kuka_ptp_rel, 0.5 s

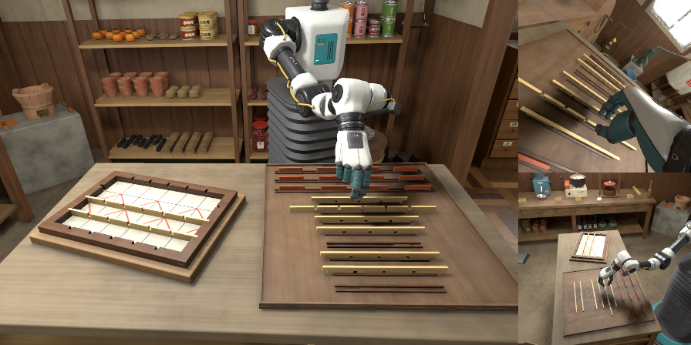R joints 61 -6 56 -17 -79 21, 713 -203 73, 0 0 -100, 95 -32 0, 16, tips 15 31 125, 21 62 125, 4 63 125, -9 38 59, -21 38 55. Torso joints 305. Base. Camera 1333 -606 531, -84 23 -50, 28 96 -3

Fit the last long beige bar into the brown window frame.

PTP_REL {A1 -0.26, A2 -0.19, A3 0.76, A4 -0.22, A5 -0.41, A6 -0.08}
GRIP(16.5)
SET_base({forward 0.9, left -0.5, turn_left -0.11})
